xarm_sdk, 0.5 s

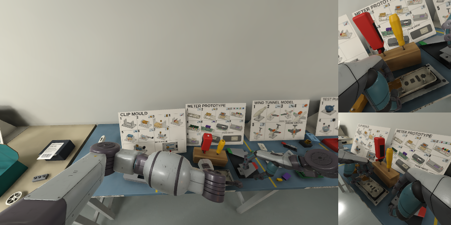R 395 -439 91, -16 39 -91, 93 37 0, 34, tips 21 31 153, 30 86 154, 6 86 154. L 408 -222 26, 0 -18 -98, -100 -2 1, 14, tips 24 -34 133, 26 -82 135, 9 -55 81. Base. Camera 135 -3 687, 79 -3 -61, -4 -100 0
right.set_servo_cartesian([395.2, -439.1, 91.2, -179.8, -24.7, 111.7])
right.set_gripper_position(245)
right.move_thumb(21.0, 31.0, 152.9)
right.move_index(29.8, 85.7, 154.3)
right.move_middle(6.0, 85.8, 154.2)
left.set_servo_cartesian([407.7, -222.4, 26.2, 179.7, -10.5, -88.5])
left.set_gripper_position(102)
left.move_thumb(24.1, -33.7, 132.6)
left.move_index(25.7, -81.7, 135.3)
left.move_middle(8.8, -55.0, 80.8)
base.move(0.0, 0.0, 0.0)

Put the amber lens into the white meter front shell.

right.set_servo_cartesian([395.1, -439.4, 91.2, -179.8, -24.7, 111.7])
right.set_gripper_position(244)
right.move_thumb(21.1, 30.8, 153.0)
left.set_servo_cartesian([407.4, -222.1, 19.3, 179.7, -10.5, -88.5])
left.set_gripper_position(79)
left.move_thumb(24.0, -34.7, 132.1)
left.move_index(26.7, -78.5, 134.0)
base.move(0.1, 0.1, 0.0)
